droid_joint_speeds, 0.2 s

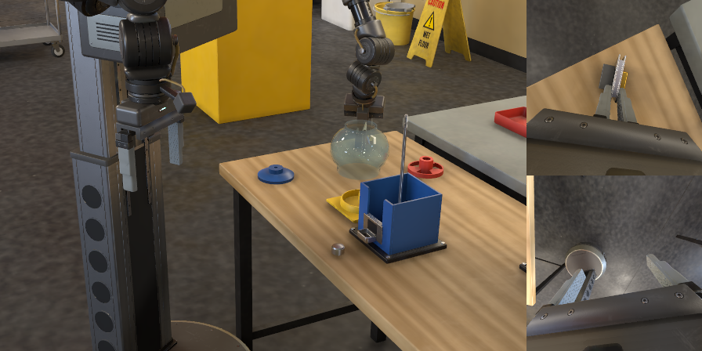R joints -30 118 17 121 -64 12 136, 384 -488 387, 0 0 -100, 0 -100 0, 110. L joints 62 67 -121 90 -50 -30 43, 280 629 63, -12 41 -91, 96 28 0, 12. Torso joints 873. Camera 1130 -1421 909, -46 79 -41, 86 50 0

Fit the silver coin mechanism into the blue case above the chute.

[0.00, 0.00, 0.00, 0.00, 0.00, 0.00, 0.00, 0.00, 0.01, 0.01, 0.00, 0.01, -0.01, 0.00, 0.00, 1.00, 0.000]
